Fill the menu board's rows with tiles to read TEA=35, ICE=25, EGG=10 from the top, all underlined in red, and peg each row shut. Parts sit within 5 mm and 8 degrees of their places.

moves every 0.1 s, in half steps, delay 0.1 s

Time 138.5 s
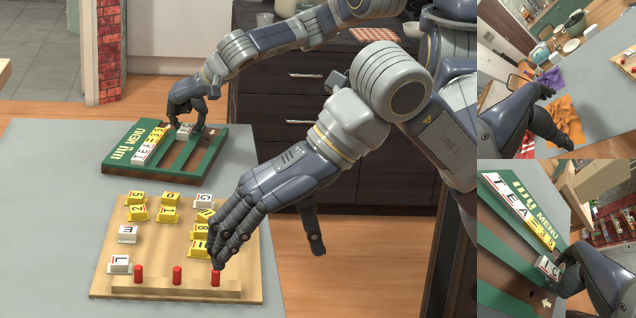C525 R482672665505595531402499519019t515522624i515569625m507545562r490543555l478542551e554624707 L517620446500600500599500514096t515512623i521394624m504394625r487393622l472396602e593619474

R501486502i500502500m500500507l501497504
R502472499499498503500m500500506r500498506l500499504
R501462483498490501500m500500506r500499504l500499502e486482504
R496456464497482499500m500500502l500500502e475480502
R490466434496472501500m500500502r500500502e464488493
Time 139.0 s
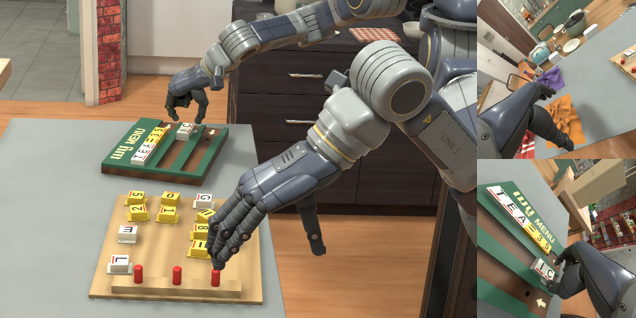C525 R482666662503595530401498514021t515522624i515572625m507544572r490540562l478539555e553622708 L517620446500600500599500514096t515512623i521394624m504394625r487393622l472396602e593619474

R487480411494462502500m500500502r500500502l501500502e457492485
R486488395490454499500e451492480
R484490388490450499500r500500502l500500502
R483490387490448499500l500500502
R483492387491448497500e445490467
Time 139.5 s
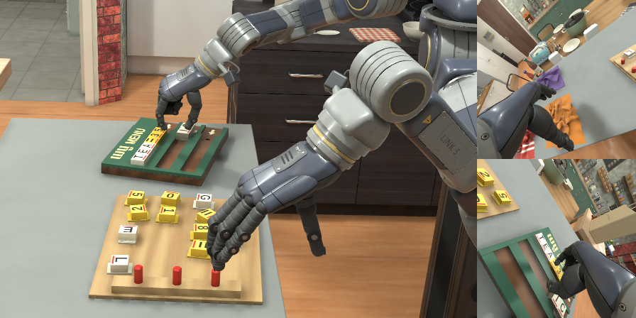C525 R477661634492597522404498474021t515522624i515572625m507544574r490540565l478539558e540620703 L516620446500600500599500514096t515512623i521394624m504394625r487393622l472396602e593619474

R483494387491448497500e441484462
R480496386491448497500e443486456
R480498386489448495500e443486449
R480502386491448494500e441484443
R480502386493448493500e442484433
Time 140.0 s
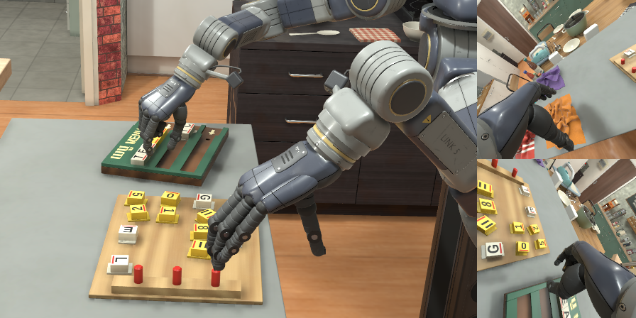C525 R472660602489599509428499430021t515522624i515572625m507544574r490540566l478539559e524616691 L516620446500600500599500514096t515512623i521394624m504394625r487393622l472396602e593619474

R480502386493448493500e444484422
R477504386493448493500
R479508387493448493500
R480514389495448492500
R480522396497452492500
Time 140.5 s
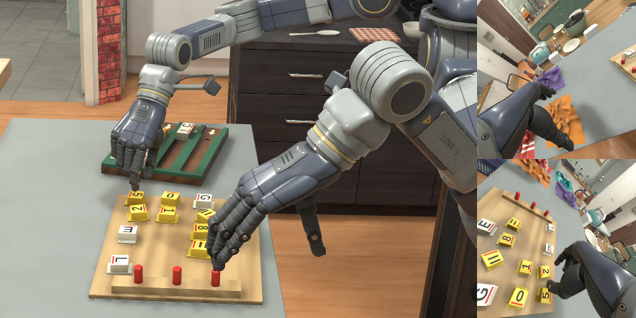C525 R466662569495600500471499404021t515522624i515572625m507544574r490540566l478539559e509612668 L516620446500600500599500514096t515512623i521394624m504394625r487393622l472396602e593619474

R485528414497462495500
R491530439498472497500
R495524467498484497500
R500514488499492498500
R501508502
